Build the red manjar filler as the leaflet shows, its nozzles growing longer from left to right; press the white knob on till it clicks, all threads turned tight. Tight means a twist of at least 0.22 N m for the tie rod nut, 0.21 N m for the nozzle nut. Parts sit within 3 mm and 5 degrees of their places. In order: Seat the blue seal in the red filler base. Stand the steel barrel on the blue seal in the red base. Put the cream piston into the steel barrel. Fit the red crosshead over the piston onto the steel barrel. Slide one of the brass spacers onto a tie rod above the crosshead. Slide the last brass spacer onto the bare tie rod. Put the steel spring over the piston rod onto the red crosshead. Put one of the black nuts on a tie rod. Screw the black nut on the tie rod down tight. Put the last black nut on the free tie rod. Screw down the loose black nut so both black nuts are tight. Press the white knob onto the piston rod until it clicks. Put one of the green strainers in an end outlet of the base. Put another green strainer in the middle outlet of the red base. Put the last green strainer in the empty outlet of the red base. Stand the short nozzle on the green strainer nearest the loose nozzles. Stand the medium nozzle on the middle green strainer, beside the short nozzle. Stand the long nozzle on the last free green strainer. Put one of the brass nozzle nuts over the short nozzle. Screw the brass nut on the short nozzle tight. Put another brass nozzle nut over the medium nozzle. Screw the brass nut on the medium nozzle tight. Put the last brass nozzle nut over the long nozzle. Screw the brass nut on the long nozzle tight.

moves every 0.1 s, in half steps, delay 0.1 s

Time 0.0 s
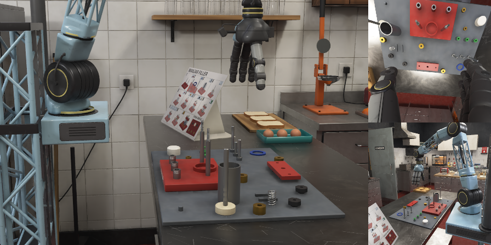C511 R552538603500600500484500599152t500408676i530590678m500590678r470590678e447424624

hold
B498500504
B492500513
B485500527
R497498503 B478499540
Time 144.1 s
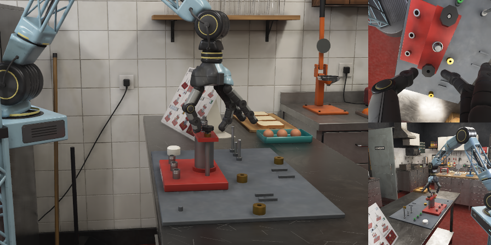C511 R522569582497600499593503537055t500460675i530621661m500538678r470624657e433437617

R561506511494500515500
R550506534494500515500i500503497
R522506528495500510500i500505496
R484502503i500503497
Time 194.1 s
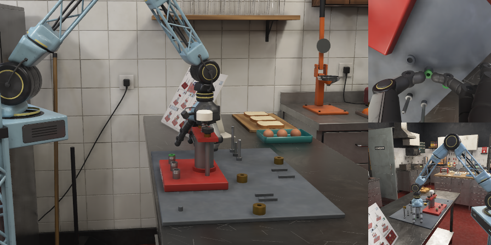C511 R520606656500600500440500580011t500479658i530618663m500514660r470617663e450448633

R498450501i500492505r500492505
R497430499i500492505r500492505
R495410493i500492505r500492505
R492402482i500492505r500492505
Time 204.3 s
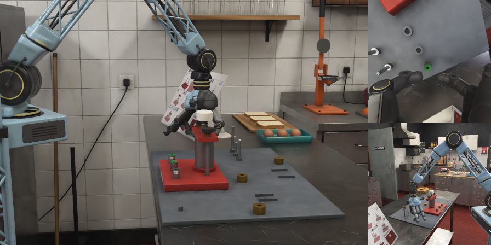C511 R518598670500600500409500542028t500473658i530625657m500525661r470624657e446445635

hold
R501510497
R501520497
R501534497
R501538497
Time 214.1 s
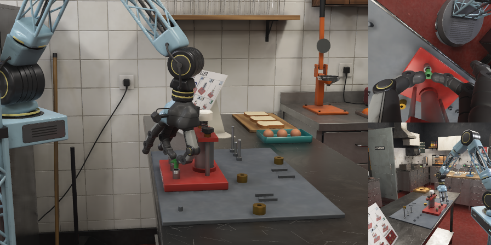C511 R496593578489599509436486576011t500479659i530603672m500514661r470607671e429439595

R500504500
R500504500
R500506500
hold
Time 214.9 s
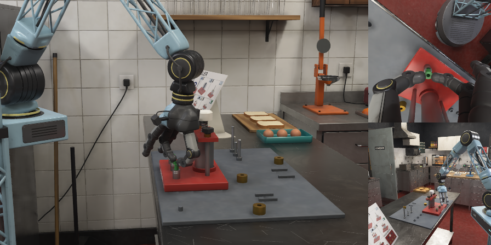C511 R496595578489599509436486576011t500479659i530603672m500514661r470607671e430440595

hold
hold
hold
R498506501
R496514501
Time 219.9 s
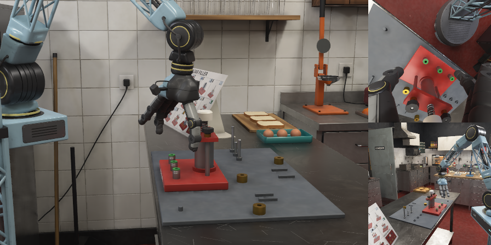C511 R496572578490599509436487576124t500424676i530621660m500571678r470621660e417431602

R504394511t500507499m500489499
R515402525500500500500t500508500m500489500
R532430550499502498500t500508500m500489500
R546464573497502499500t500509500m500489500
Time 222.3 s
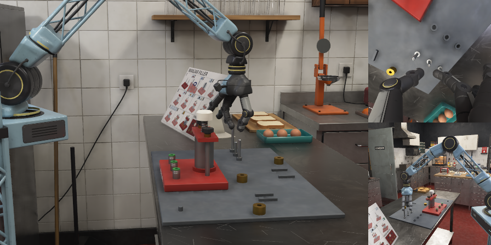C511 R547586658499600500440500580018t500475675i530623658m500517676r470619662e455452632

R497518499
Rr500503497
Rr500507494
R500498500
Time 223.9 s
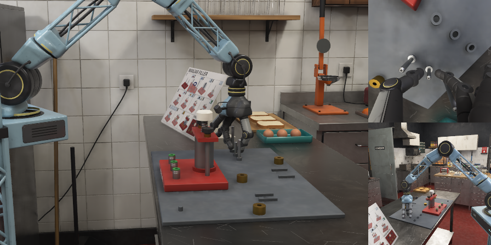C511 R548602659500600500440500580025t500474676i530625657m500523678r470625657e462460633

Rt500503500m500497500
Rt500504500m500496500
Rt500504500m500496500
Rt500504500m500496500
Rt500504500m500496500
Rt500504500m500496500
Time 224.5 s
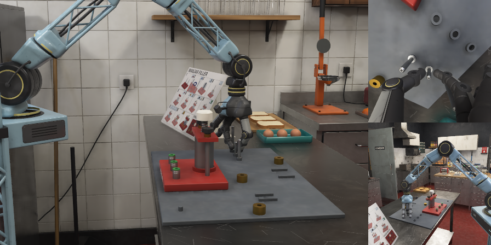C511 R548602659500600500440500580016t500479675i530625657m500518678r470625657e462459633

Rt500504500m500496500
Rt500504500m500496500
Rt500504500m500496500
Rt500504500m500495500
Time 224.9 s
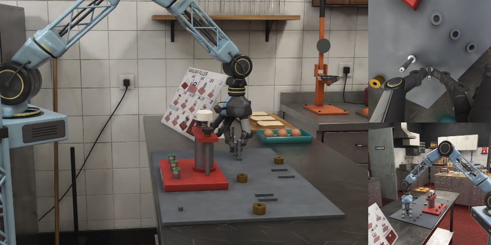C511 R548602659500600500440500580008t500483676i530625657m500514678r470625657e462459633

Rt500501499i500499501m500496498r500499500
Rt500504498i500494505m500491496r500497503
Rt500508496i500493506m500486493r500493506
Ri500493506m500487494r500492506
R500492500t500509497i500492506r500491507
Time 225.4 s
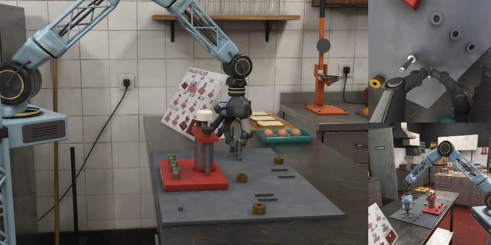C511 R548602659500600500440500580005t500484675i530621660m500512677r470623659e462459633

R500480500i500492506m500487495r500492506
R492464494i500492506r500496503
R477448483i500492505
R457440466i500492505
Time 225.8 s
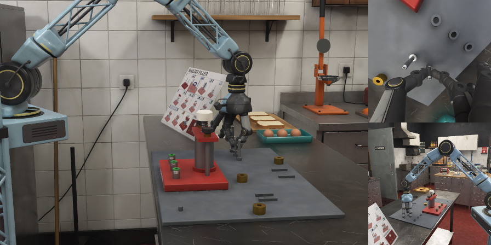C511 R547598658500600500440500580005t500484675i530612667m500513678r470608670e460457633

R438440449i500493504r500499500
R427444441500502500500i500493504r500499500
R422446438
R422448438i500495502r500496502
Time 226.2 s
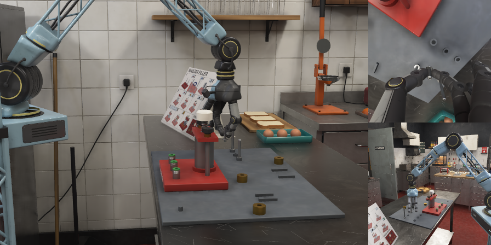C511 R535586649501600500440500580005t500484675i530603673m500513678r470607671e447445627

R423448438i500496502r500494504
R423448438
R422446440i500496502r500495502
R422446440i500497501r500499500
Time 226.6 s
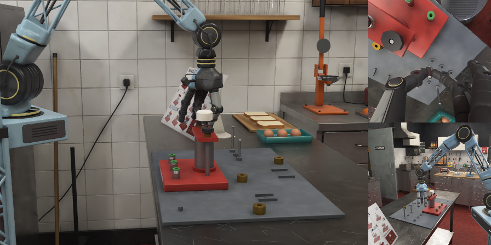C511 R519575636501600500440501580005t500484675i530598675m500513678r470603673e429433622

R423448438499502503500
R423460438i500499500r500497501
R422482438
R436518448
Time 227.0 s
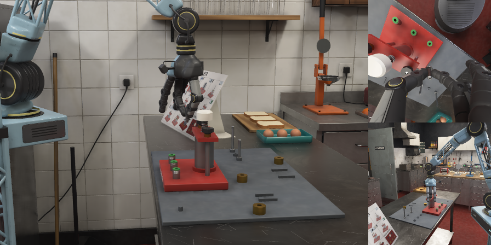C511 R502565623501600500441501581005t500484675i530595676m500513678r470600674e410425621

R461558467r500496501
R484584484
R495590493
R497574499
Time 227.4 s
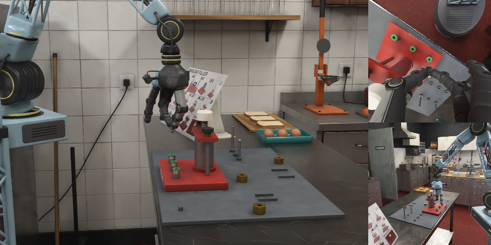C511 R493574616500600500441500581005t500484675i530594676m500513678r470594676e409425619

R500552500
R499530503
hold
hold
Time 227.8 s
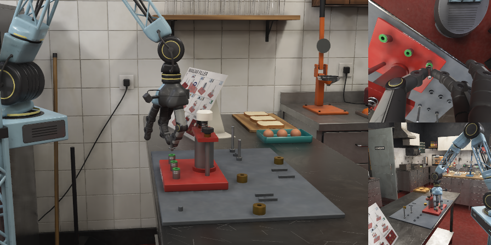C511 R492587615500600500441500581005t500484675i530594676m500513678r470594676e418429617

hold
hold
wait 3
R499506498
R499514498
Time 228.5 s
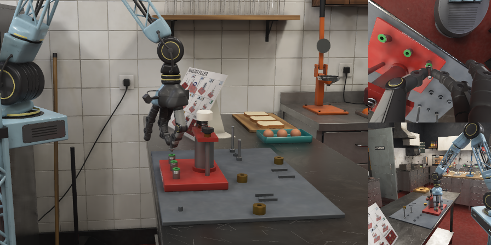C511 R492587615500600500441500581005t500484675i530594676m500513678r470594676e418429617

R502516499
R502512499
R501510497
R499510498
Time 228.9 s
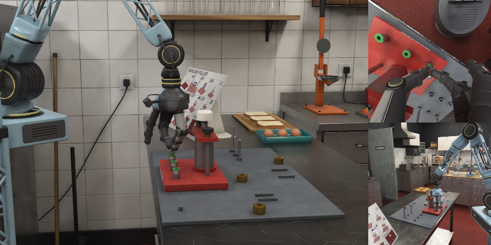C511 R492590615500600500441500581005t500484675i530594676m500513678r470594676e420430616

R500508500
hold
R500500500
hold
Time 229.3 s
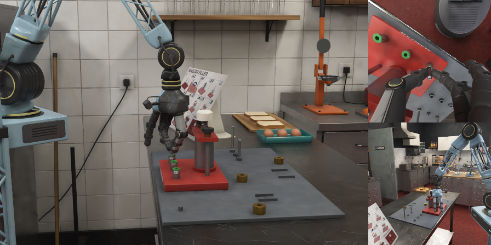C511 R492591615500600500441500581005t500484675i530594676m500513678r470594676e421430616

Rt500506498m500490496
Rt500502499m500496499
Rt500499500m500501500
hold
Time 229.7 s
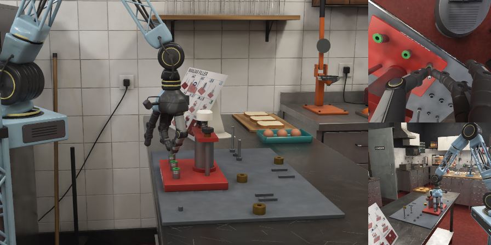C511 R492591615500600500441500581006t500484675i530594676m500513678r470594676e422430616

Rt500499500m500501500
Rt500499500m500501500
Rt500497500i500504498m500504500r500504498
Rt500492500i500513494m500508500r500512494
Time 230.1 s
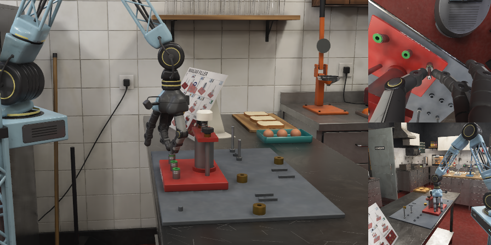C511 R492591615500600500441500581009t500482676i530595676m500515678r470594676e421430616

Rt500492500i500520489m500508500r500516491
Rt500494500i500519488r500521488
Ri500514490r500515491
Ri500511491r500511493
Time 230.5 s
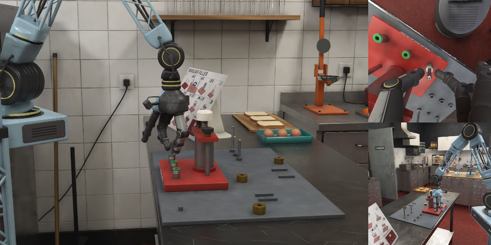C511 R492591615500600500441500581024t500475676i530614665m500523678r470614666e422430616

Ri500508493r500508494
R500498500
R500496500r500503497
R500486500i500502499r500503497
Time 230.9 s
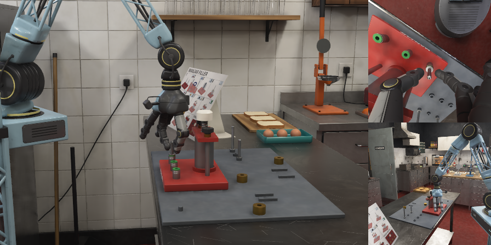C511 R492591615500600500441500581025t500474676i530623658m500523678r470622659e421430616

R500472500
R500446500r500504496
R500424500
R498406501r500504496
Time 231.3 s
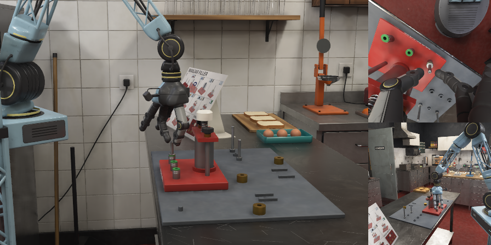C511 R493583615500600499441501581025t500474676i530625657m500523678r470622660e416428617

R503398501r500503497
R518400509
R537414521
R564454533501502502500
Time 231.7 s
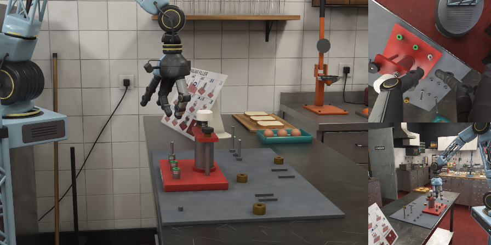C511 R495562616501600500441501581025t500474676i530625657m500523678r470621660e403423621

R583492543r500503497
R593524548
R591536549
R588540548r500503497
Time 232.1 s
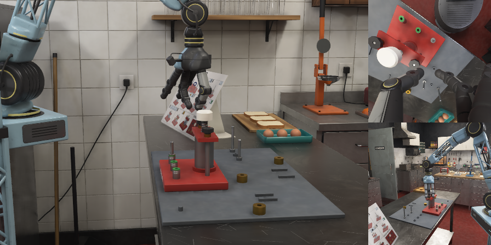C511 R512561625499600500442500581025t500474676i530625657m500523678r470620661e413426621

R588540548
R588540548501502497500r500503497
R588540548r500503497
R588540548r500503497
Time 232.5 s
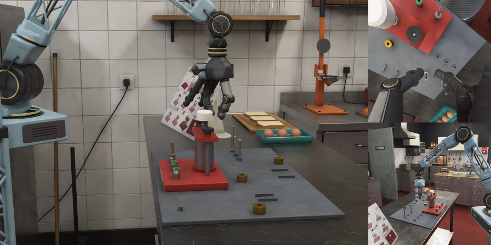C511 R531569635499600500443499582025t500474676i530625657m500523678r470618662e433436622

R585542545r500507494
R567552536
R544560523r500507494
R520554510
